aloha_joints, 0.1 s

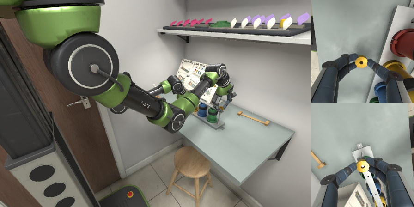R joints -9 36 76 -17 -76 -157, 724 -150 995, -2 -2 -100, -96 27 1, 20, tips 0 -19 145, 12 17 146, -12 19 147. L joints -17 20 86 -15 -68 -158, 634 77 900, 1 0 -100, 100 7 1, 20, tips 0 19 145, 12 -18 147, -12 -18 147. Torso joints 665. Base. Camera 51 -568 1484, 43 74 -52, 84 -54 -8
[-0.302, 0.346, 1.502, -0.259, -1.188, -2.753, 0.16, 0.000, 0.019, 0.145, 0.012, -0.018, 0.147, -0.012, -0.018, 0.147, -0.162, 0.633, 1.324, -0.296, -1.330, -2.740, 0.16, 0.000, -0.019, 0.145, 0.012, 0.017, 0.146, -0.012, 0.019, 0.147, 0.665, 0.000, 0.000, 0.000]

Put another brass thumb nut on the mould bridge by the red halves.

[-0.304, 0.349, 1.509, -0.259, -1.202, -2.755, 0.04, 0.000, 0.010, 0.143, 0.012, -0.011, 0.144, -0.012, -0.011, 0.144, -0.161, 0.633, 1.322, -0.296, -1.328, -2.741, 0.04, 0.000, -0.012, 0.142, 0.012, 0.010, 0.143, -0.012, 0.011, 0.144, 0.665, 0.000, 0.000, 0.000]
